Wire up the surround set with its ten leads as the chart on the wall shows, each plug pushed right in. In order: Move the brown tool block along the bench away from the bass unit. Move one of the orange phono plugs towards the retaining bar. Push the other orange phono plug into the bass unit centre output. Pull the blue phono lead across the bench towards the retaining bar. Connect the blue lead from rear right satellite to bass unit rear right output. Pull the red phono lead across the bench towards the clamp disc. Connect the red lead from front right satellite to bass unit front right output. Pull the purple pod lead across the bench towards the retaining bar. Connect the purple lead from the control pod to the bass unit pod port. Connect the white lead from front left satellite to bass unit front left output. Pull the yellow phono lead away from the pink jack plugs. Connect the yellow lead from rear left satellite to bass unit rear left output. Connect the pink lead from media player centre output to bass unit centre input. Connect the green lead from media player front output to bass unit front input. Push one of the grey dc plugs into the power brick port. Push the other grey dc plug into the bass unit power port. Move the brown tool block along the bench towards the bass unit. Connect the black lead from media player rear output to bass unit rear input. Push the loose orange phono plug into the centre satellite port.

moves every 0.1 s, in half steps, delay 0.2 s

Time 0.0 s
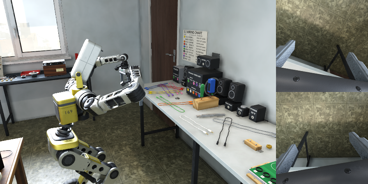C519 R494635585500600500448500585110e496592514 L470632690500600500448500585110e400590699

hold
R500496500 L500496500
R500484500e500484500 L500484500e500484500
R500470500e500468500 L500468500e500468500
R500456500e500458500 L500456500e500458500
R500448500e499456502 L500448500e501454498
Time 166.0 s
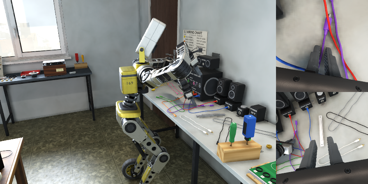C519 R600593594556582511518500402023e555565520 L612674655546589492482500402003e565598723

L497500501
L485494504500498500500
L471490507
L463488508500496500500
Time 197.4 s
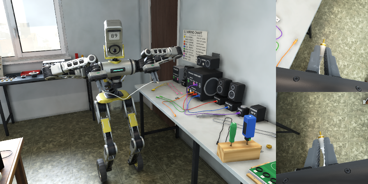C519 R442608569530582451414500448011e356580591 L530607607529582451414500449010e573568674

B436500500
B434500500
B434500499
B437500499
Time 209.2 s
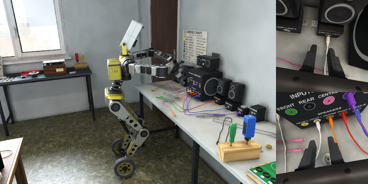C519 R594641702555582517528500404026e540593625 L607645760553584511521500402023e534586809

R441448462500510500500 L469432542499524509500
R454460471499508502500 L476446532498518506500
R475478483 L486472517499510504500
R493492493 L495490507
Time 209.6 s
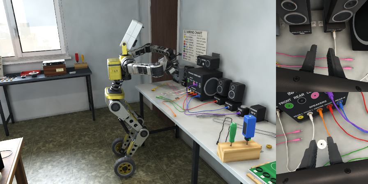C519 R580628693556582512520501402023e532589617 L600628770548588501501500400023e525577823

hold
R500500500
B500500501
B500500509
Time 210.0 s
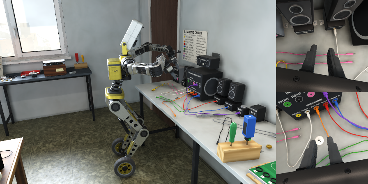C519 R577625691556582511518500402023e530588615 L598625772547588498497500400023e523576826

B500500524
R501500503 L499502502 B500500541
B500500555
R501500503 B500500563
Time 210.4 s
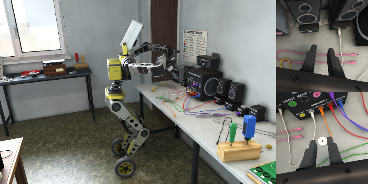C519 R578625696555582513523500403023e533588617 L595625779547588501502500400023e519576827

L499500502 B500500566
B500500564
B500500558
B500500547
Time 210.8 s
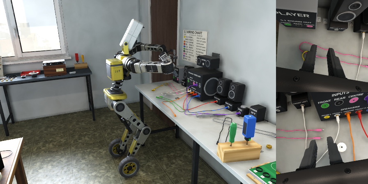C519 R582625720552582523541500409023e552588633 L583625804546588509521500402023e500576837

B500500532
R501500498 L501500498 B500500515
R501500496 L502500497
hold
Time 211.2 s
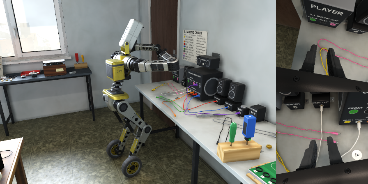C519 R582625735548582530552500415023e565588647 L572625818544588515533499406023e483576841

hold
hold
L500536500500500500497
L500572500500500500495
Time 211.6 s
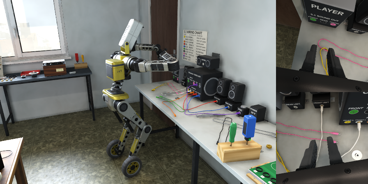C519 R582625735548582530552500415023e565588647 L572625818544588515533500406023e483576841

L501588503
L502586501
L500586500
L498582499
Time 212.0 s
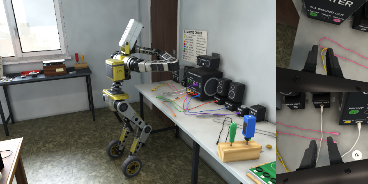C519 R582625735548582530552500415023e565588647 L572640818544589515533500406018e484582842

L500570500
L500554500500500500497e507522497
L500530500e504510498
Le500502500
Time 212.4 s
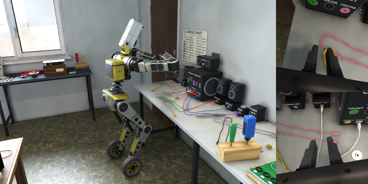C519 R582625735548582530552500415023e565588647 L572656818544589515533500406018e485591842

hold
hold
hold
hold
L514520507500504500500
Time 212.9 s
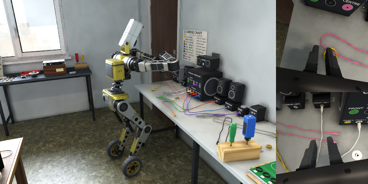C519 R582625735548582530552500415023e565588647 L572659818544589515533500406015e486592842

L528540512501508498500
L531550512500508500500
L528544509500508500500
L517540507
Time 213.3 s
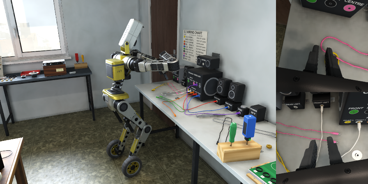C519 R582626735548582530552500415023e565588647 L576664820545588514530500404015e487595840

L506536502
L503524499
L500514500
L500506500
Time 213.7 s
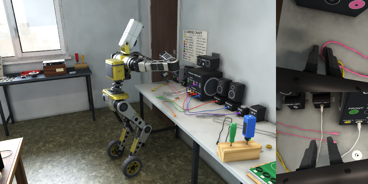C519 R582625735548582530552500415023e565588647 L579673821545589512527500404015e490600838

hold
hold
L500502500500502500485
hold
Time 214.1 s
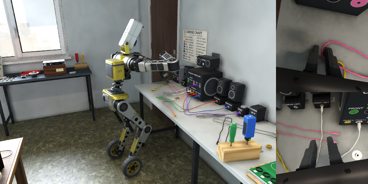C519 R582625735548582530552500415023e565588647 L579674821545588513527500404015e491601838

L500502500500500500500
hold
L501490498500502500500
L501468498499508497500
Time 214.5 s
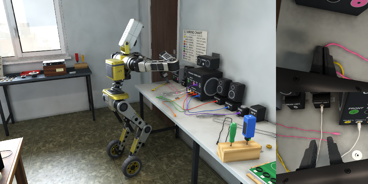C519 R582625735548582530552500415023e565588647 L579674821545588512527500404002e490601838

L500450500502512494500
L499444502502514494500e485466514
L499436502502516494500
L500420500500520493500
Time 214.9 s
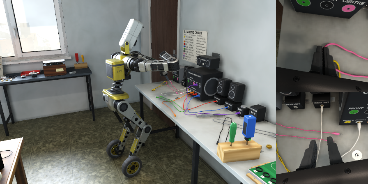C519 R582625735548582530552500415023e565588647 L579667821548587510520500402002e489599839

L498410499500522493500
L499402502501524491500
L500400500500524490500
L498400499500524490500
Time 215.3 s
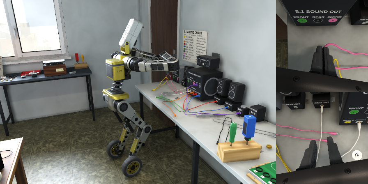C519 R582625735548582530552500415023e565588647 L579649821554584503505500400002e483591843

L498402499500524490500
L498402499498524492500
L500400500497522491500
L500400500498522489500
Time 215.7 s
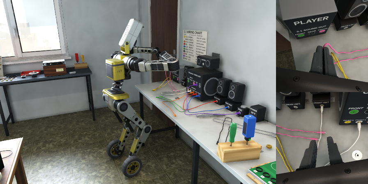C519 R582625735548582530552500415023e565588647 L579626821560580492486500401002e477584846

L498402499498522489500
L497400501497522491500e496472495
L497400501497522491500
L498400499497522491500
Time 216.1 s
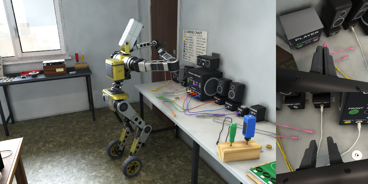C519 R582625735548582530552500415023e565588647 L578604820564575480470500405001e475580846

L499402497497520491500
L499402497496520492500
L498400499494520491500
L497402501494522491500
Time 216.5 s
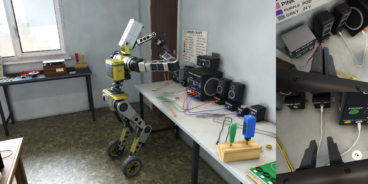C519 R582625735548582530552500415023e565588647 L578582820564569468455500411001e476574844

L498424499496516492500
L501464498
hold
L500502500500500500500
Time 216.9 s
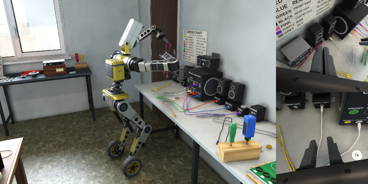C519 R582625735548582530552500415023e565588647 L577564820563564457443500418001e482568838

hold
L500500500
hold
hold
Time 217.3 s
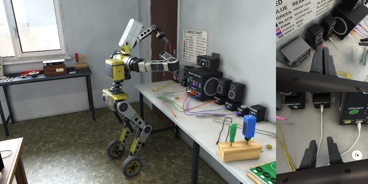C519 R582625735548582530552500415023e565588647 L577564820563564457443500418001e482567838

hold
hold
hold
hold
